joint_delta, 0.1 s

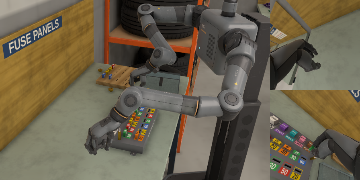R joints 80 43 -99 130 43 -95 136, 448 -27 153, 0 0 -100, 90 -44 0, 3, tips 17 37 123, 24 56 125, 6 56 124, -14 42 57. L joints 28 56 -22 85 43 -63 29, 668 437 168, -1 1 -100, -98 -17 1, 30, tips 17 -24 124, 26 -70 125, 6 -70 124, -13 -40 67. Torso joints 754. Base. Camera 739 1327 872, -18 -87 -46, -98 18 5

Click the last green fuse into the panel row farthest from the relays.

R511402522449533468526497t507538478i498477489m500480489r500501500 L500500500500500500500501t500500500i500500500m500500500r500500500 B500500500
